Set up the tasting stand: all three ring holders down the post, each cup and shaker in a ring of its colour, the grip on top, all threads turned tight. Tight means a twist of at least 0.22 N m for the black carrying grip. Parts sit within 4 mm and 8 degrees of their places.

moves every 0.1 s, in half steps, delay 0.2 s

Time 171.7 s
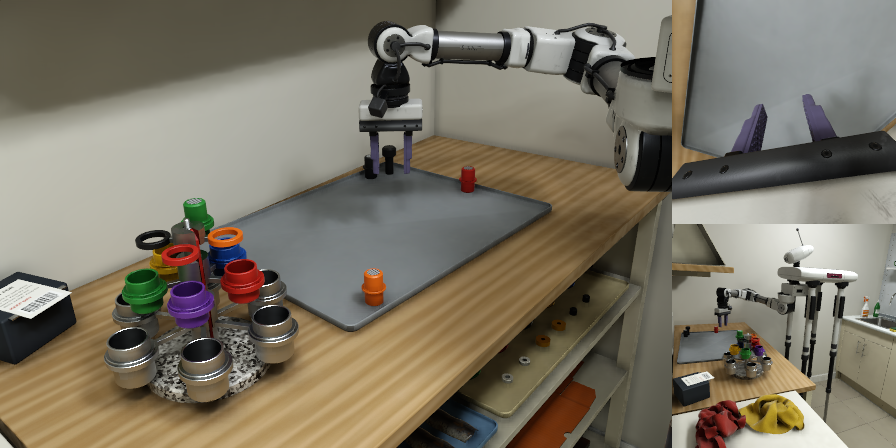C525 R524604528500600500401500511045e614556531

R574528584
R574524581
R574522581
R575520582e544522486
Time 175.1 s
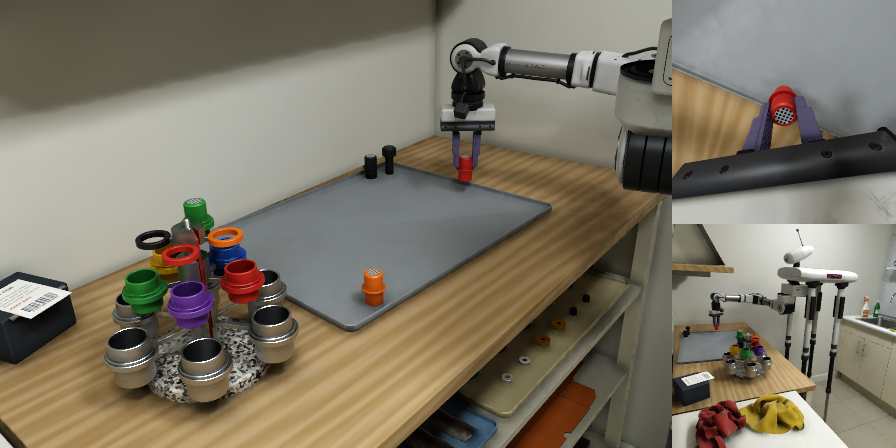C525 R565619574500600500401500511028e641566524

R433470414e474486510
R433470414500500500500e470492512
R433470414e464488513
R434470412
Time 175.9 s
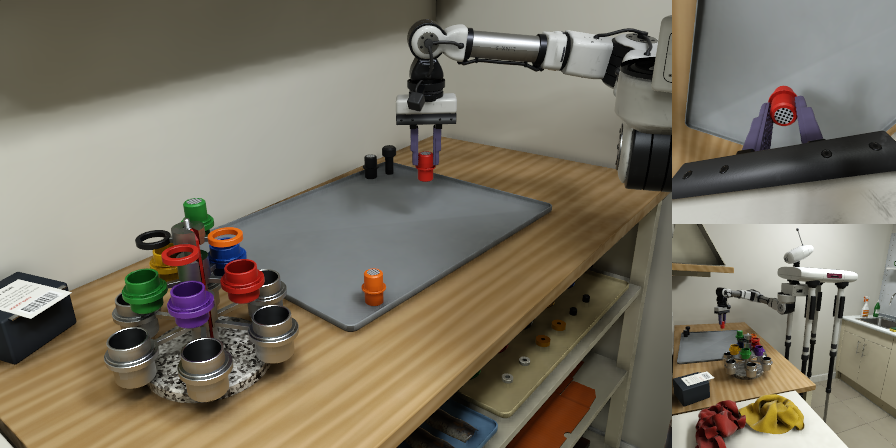C525 R538605539500600500401500512028e629558528

R434470412
R433470414
R433470414
R433470414
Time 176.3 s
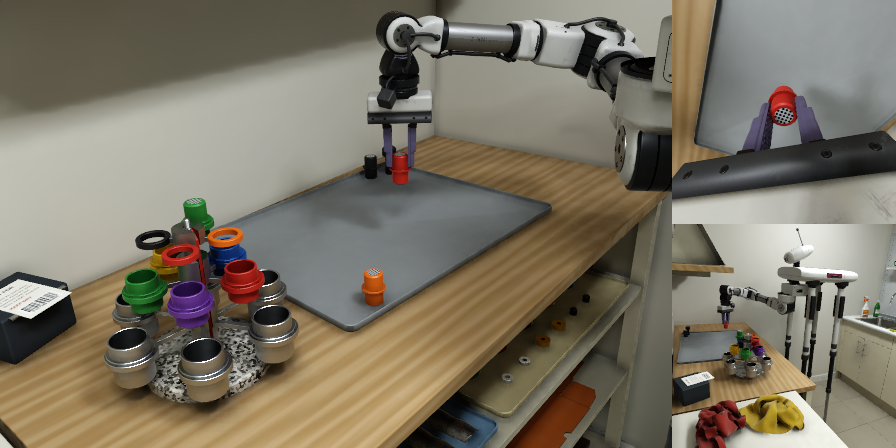C525 R526599523500600500401500512028e615553530

R434470412
R434468412
R432468411
R431470413
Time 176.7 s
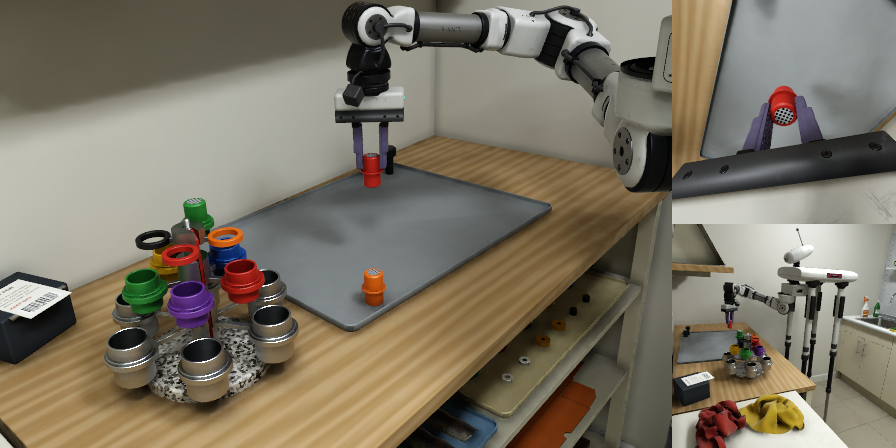C525 R510592502500600500401500512028e598547529

R433470414
R433470414
R434470412
R434470412
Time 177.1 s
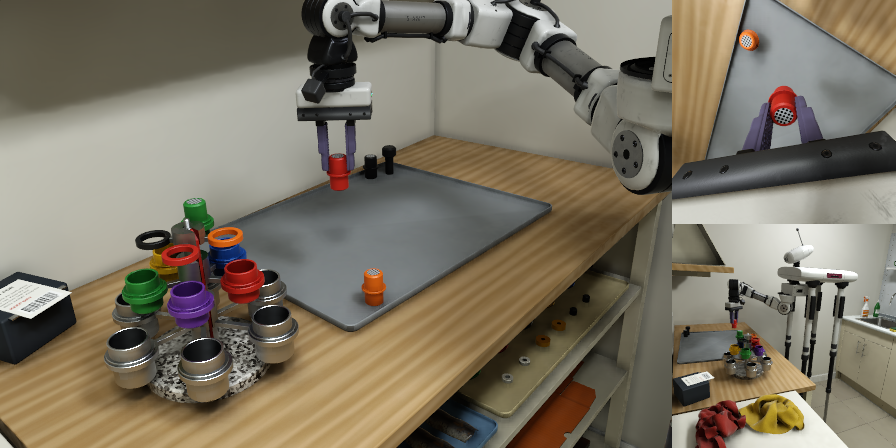C525 R496586484500600500401500512028e579541524

R434470412
R434470412
R434470412
R434470412500498500500
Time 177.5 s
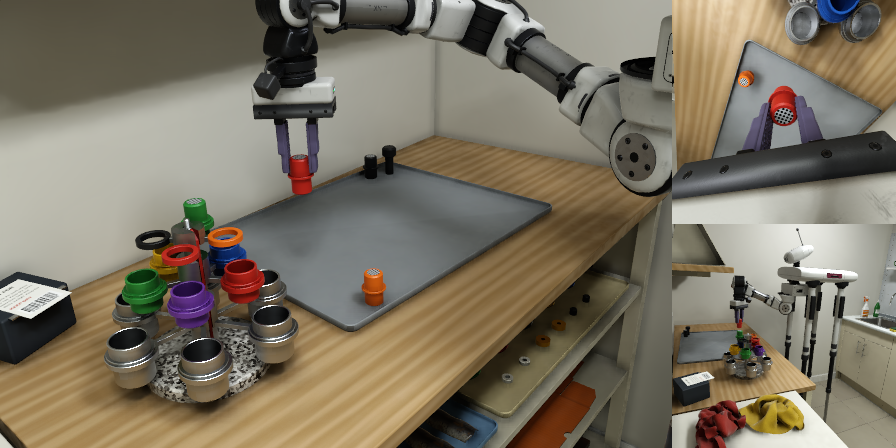C525 R482579465500600500401500512028e560536514

R433470414
R433470414499500502500
R436472414499500502500
R437474415
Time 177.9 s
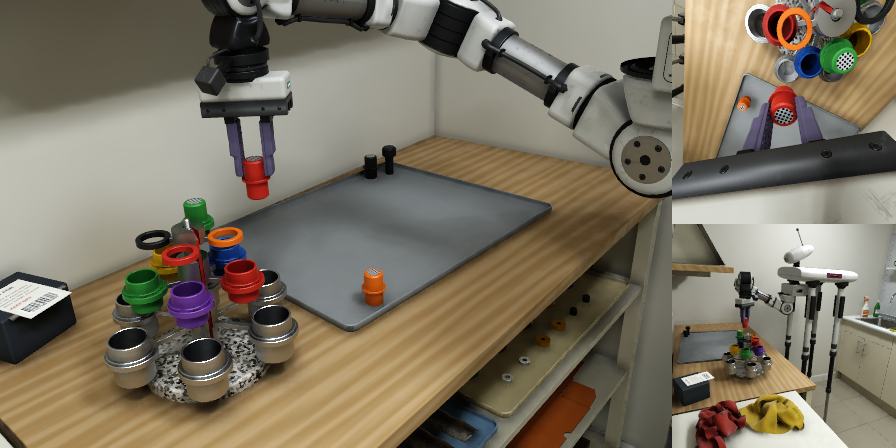C525 R468573447501600500401501511028e543533499

R441482423
R448492434
R460506448
R468514460
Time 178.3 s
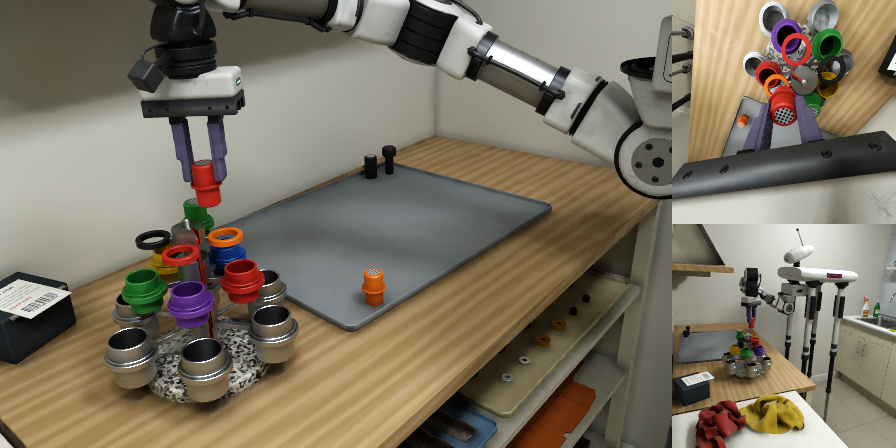C525 R456568430500600500401500511028e530532480

R475522473
R482524481
R490524487
R495522493
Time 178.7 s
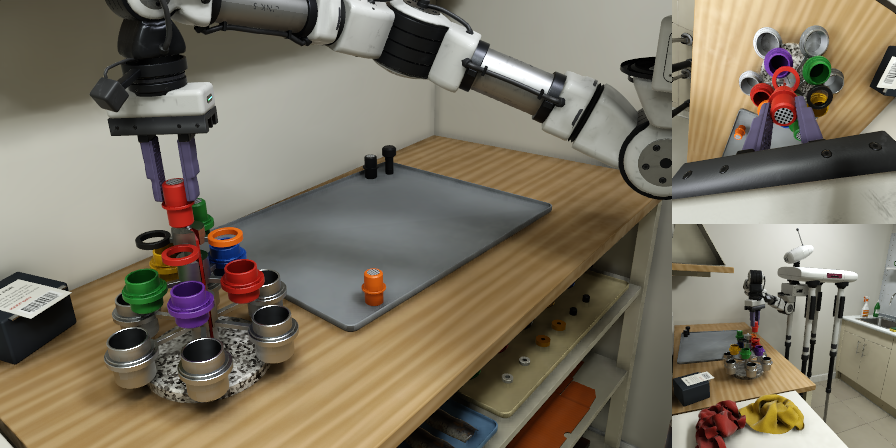C525 R449571422500600500401500511028e525534469

R498520499
R500516500
R500508500
hold
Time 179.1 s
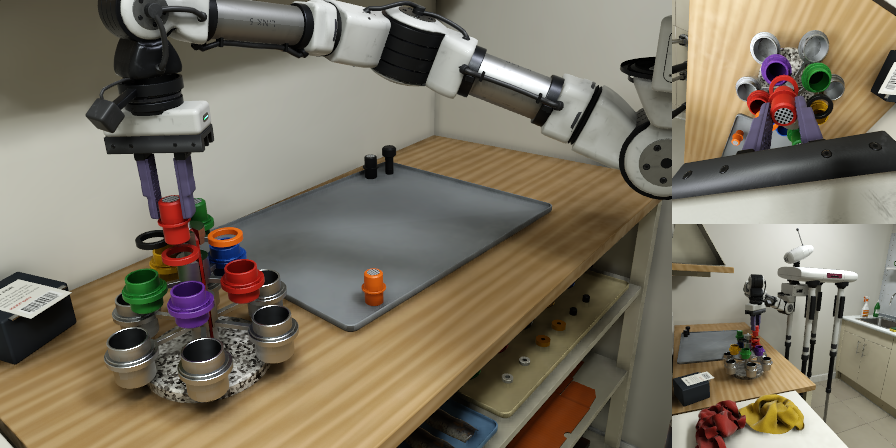C525 R448576421500600500401500511028e523536468

hold
R500506500
R500514500
R500518500
R500516500
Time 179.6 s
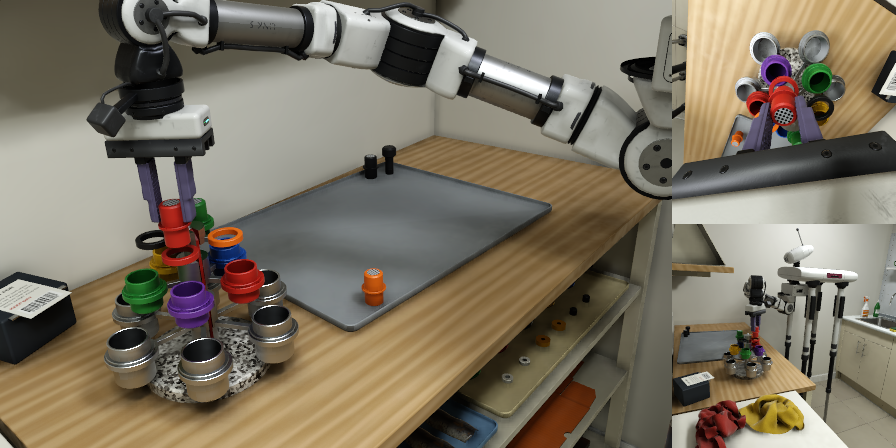C525 R448577421500600500401500511028e523537468

R500516500
R500518500
R500512500
hold
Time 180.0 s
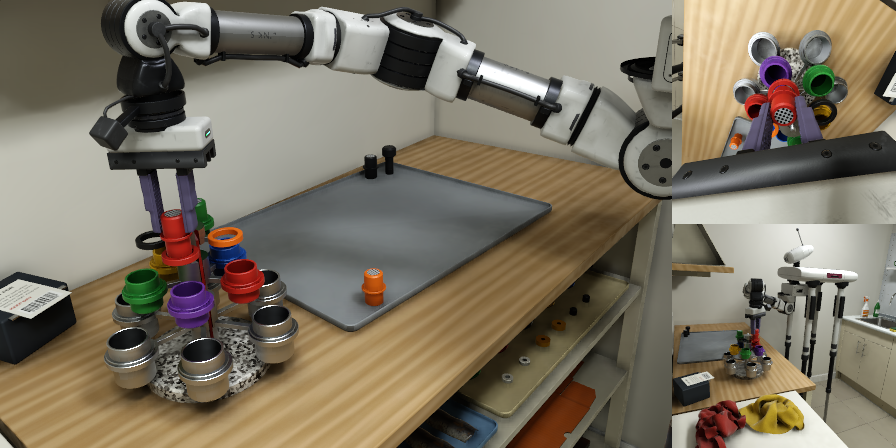C525 R448580421500600500401500511028e523538469

hold
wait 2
R500512500
R500522500500500500514
R499522502
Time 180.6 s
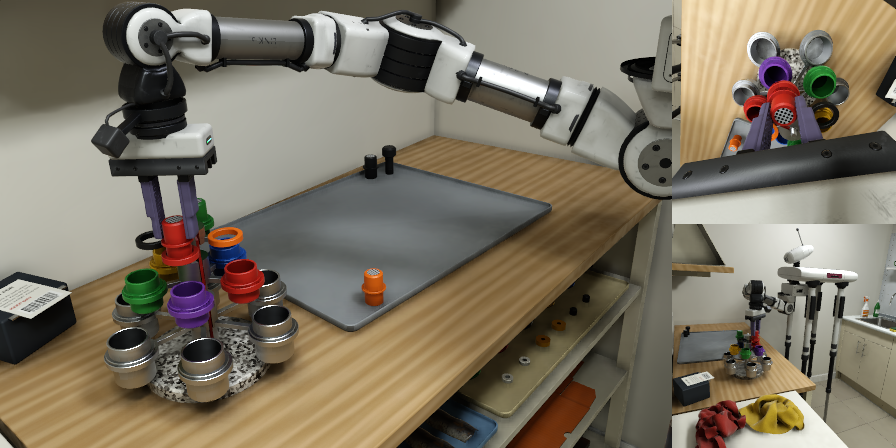C525 R448582421500600500401500511028e523539470

hold
R500504500
hold
hold
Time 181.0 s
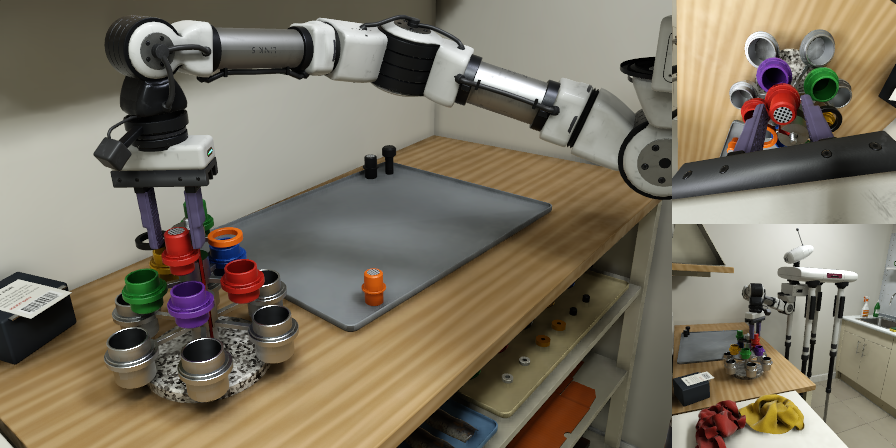C525 R448585421500600500401500511042e523541471

hold
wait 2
R500476500
R503454502
R515448510
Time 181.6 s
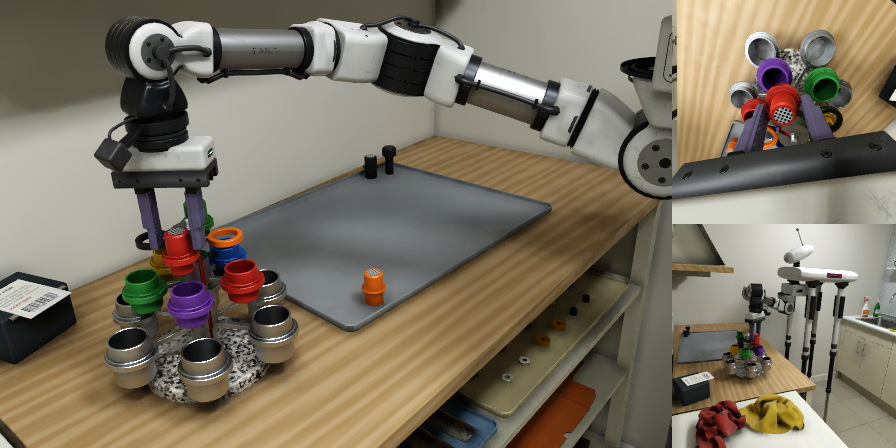C525 R448586421500600500401500511042e523541471

R533462523500504500500
R555488541500514500500
R574510555500524500500
R583526560500528500500
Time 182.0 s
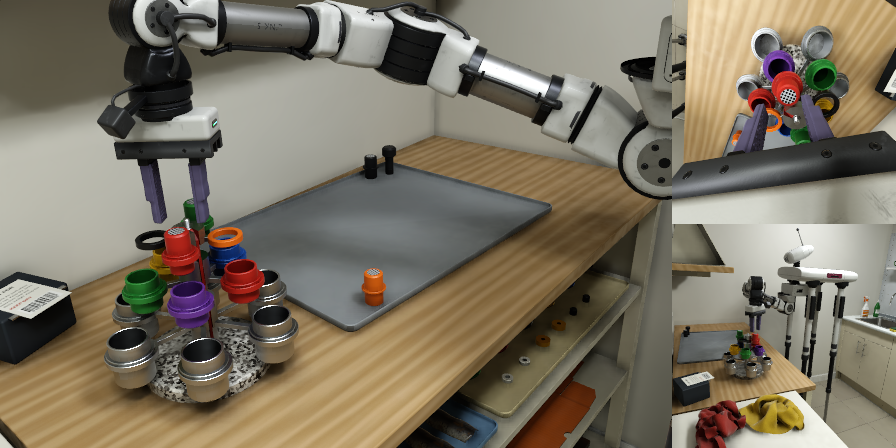C525 R450578422499600500401500511042e525536473

R584530561501530498503
R584532561501532498500
R586532562498532499500
R586534562498532499500
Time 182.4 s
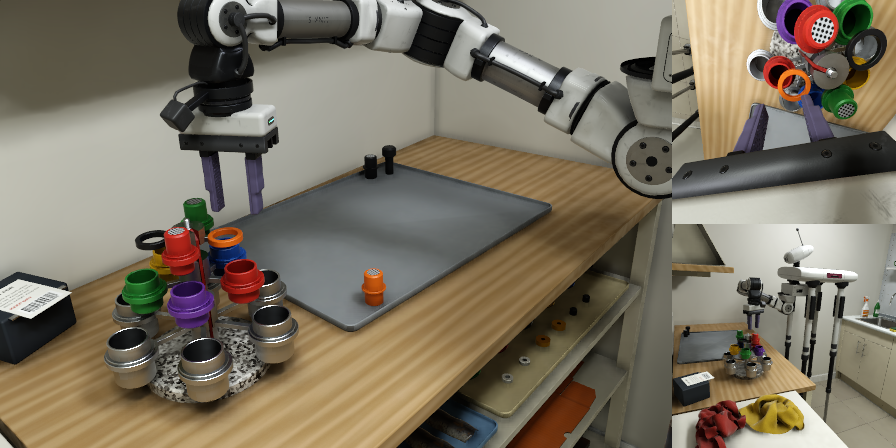C525 R468581435499600500405499530042e537534492

R586534562500532497500e570532576
R584534561501532498500e571538571
R581536562500532500500
R577542558500530500500
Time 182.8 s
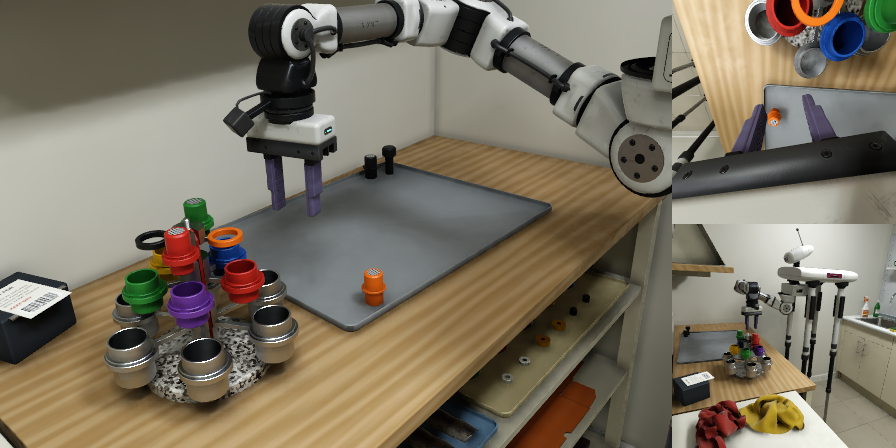C525 R485588448500600500414500551045e552536509

R570550550500528497500
R558560543500528497500
R546570536501526498500
R533576526500518500500
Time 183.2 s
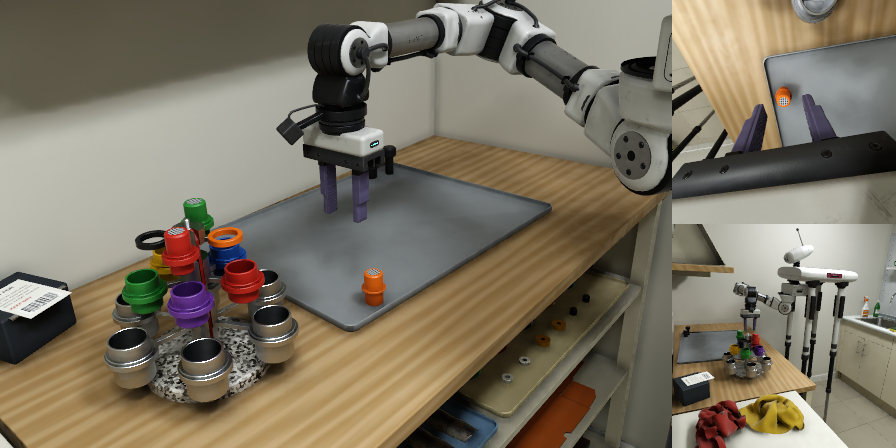C525 R500595458499600500426499567045e569541520

R522574515500510500500
R509560507
R503542502
R502520501
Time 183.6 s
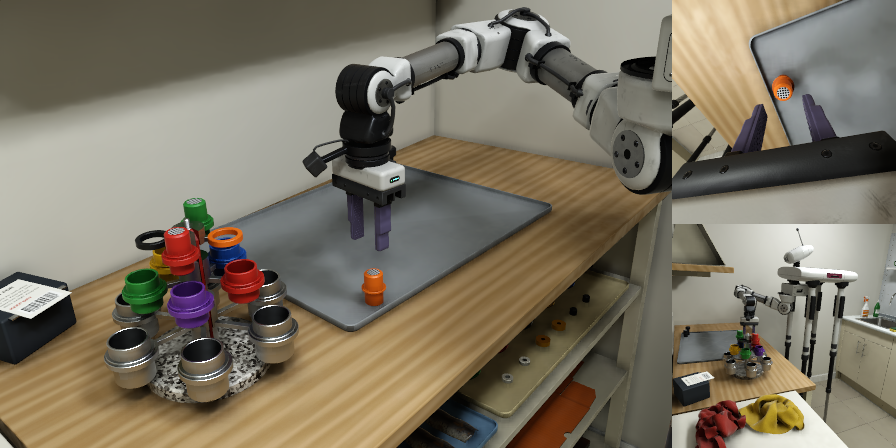C525 R509611465500600500437500578045e577546525

hold
R500500500
hold
R500504500
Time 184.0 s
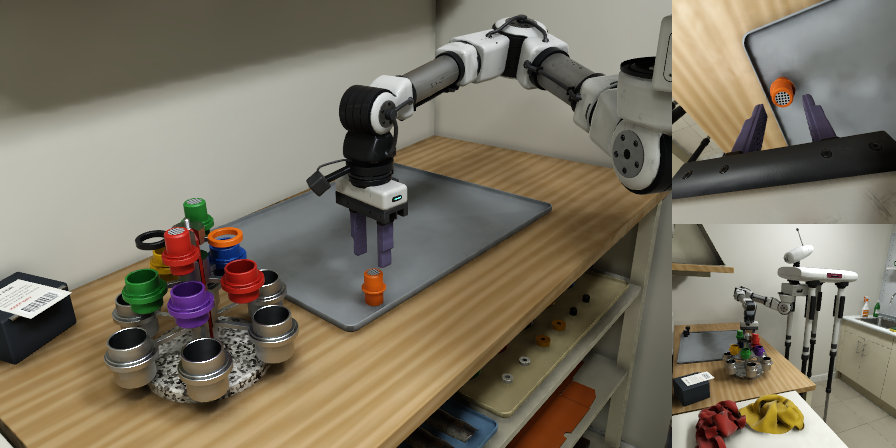C525 R510617466500600500438500578045e577549526

R501516498
R501530496
R501538496
R501538498
R500530500
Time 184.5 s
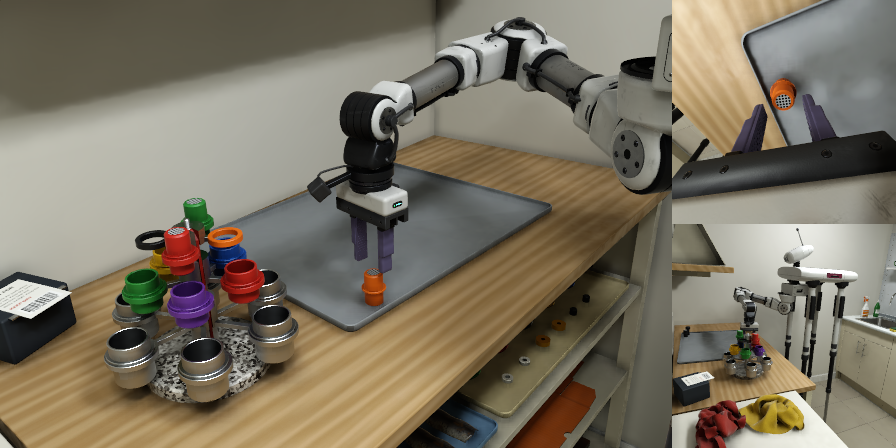C525 R510620465500600500438500578045e576550526

R500524500500500500472
R500516500
R500508500
R500502500
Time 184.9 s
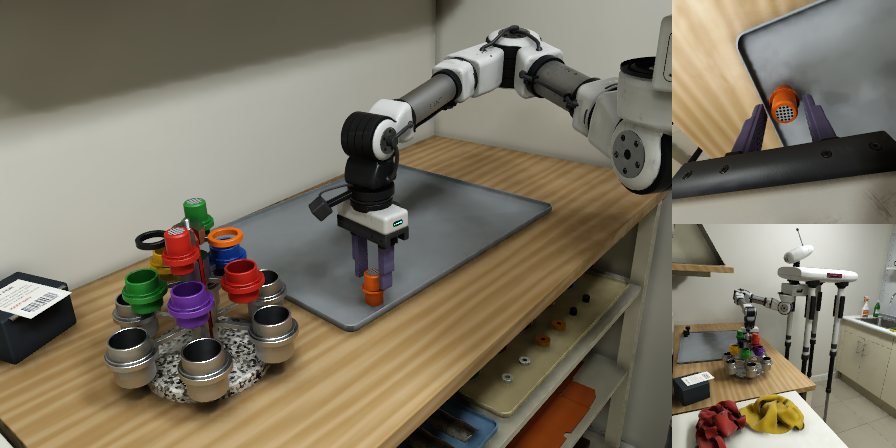C525 R510627465500600500437500578045e575553526

hold
hold
hold
hold
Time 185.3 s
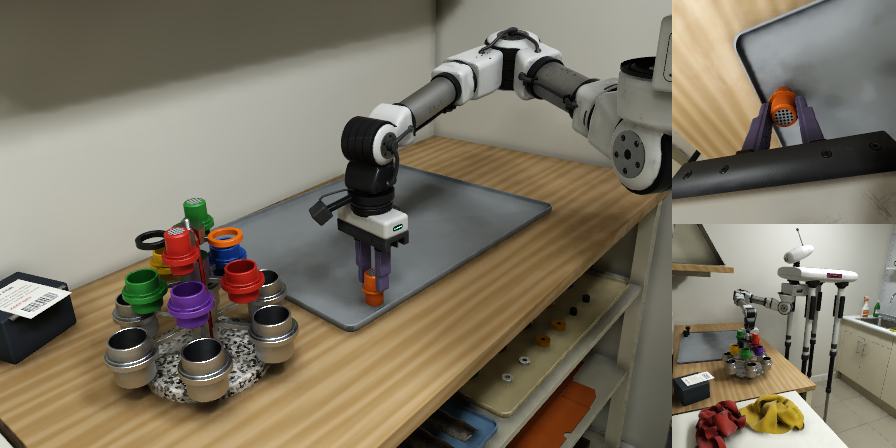C525 R510628465500600500437500578028e575554526

hold
R500472500
R498440499
R494410495500502500500
R486396489
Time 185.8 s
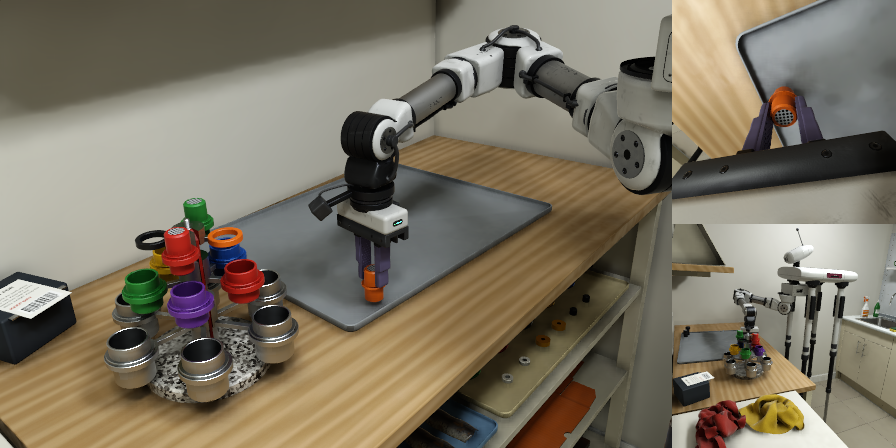C525 R510624465500600500438500578028e575553526

R470394479500506500500
R455400470500510500500
R441412459498512499500
R430424453498512499500
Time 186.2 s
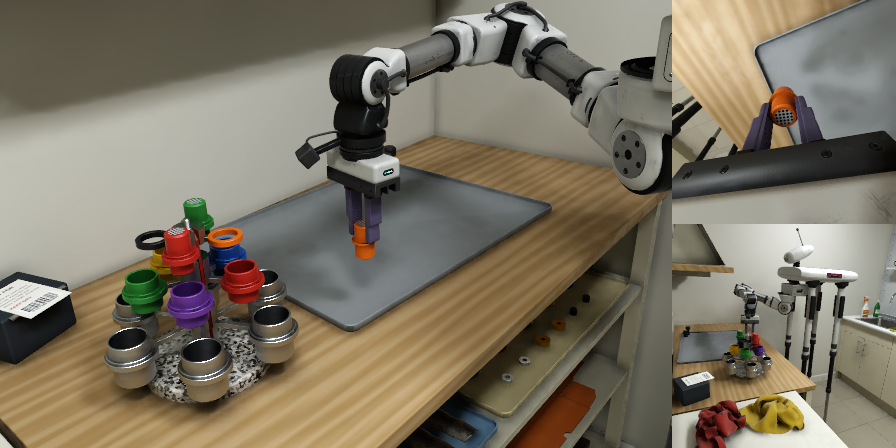C525 R505603462500600500440500580028e574543523

R421438448500512500500
R417444444500512500500e417482440
R413448442500514500500e410508439
R415450443500514500500e414510435
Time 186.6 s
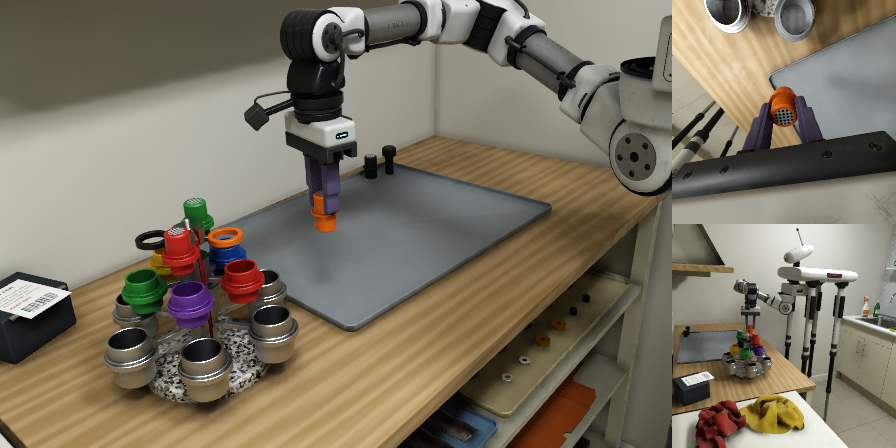C525 R490588452500600500448500585028e560535513

R421454448500512500500e429496432
R430458453500510503500
R443468460500508503500
R452478470502506501500
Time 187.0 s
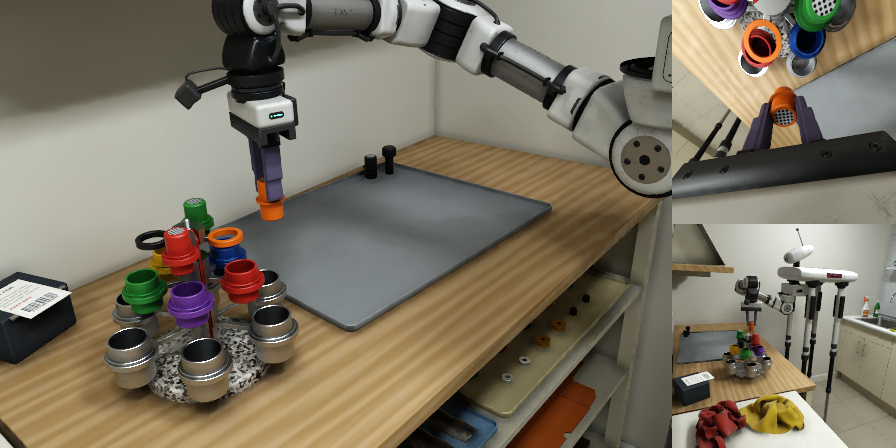C525 R473578440501600500456501590028e543535499

R460486476500504500500
R468494480
R477504484500502500500
R483512489
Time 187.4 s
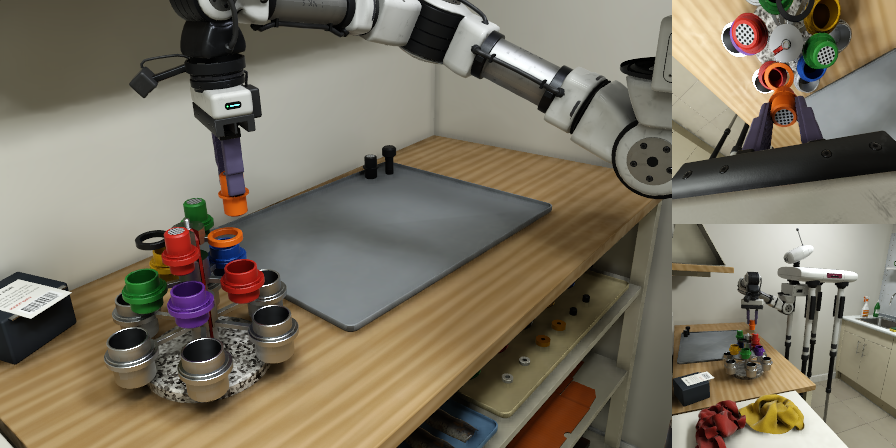C525 R464573434501600500460501591028e535533488

R489514494
R497514498
R500508500
R500504500
